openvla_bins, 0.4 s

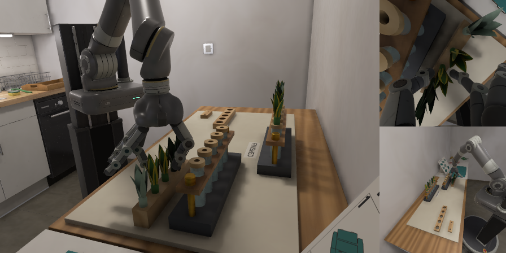R -64 90 650, 5 95 31, -99 9 -12, 35, tips 0 -31 175, 30 123 158, 0 27 178, -30 124 157. Camera 380, -5 -95 -30

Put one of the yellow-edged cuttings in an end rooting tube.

129 141 132 128 128 128 36 128 131 128 128 128 128 128 123 128 128 128 128
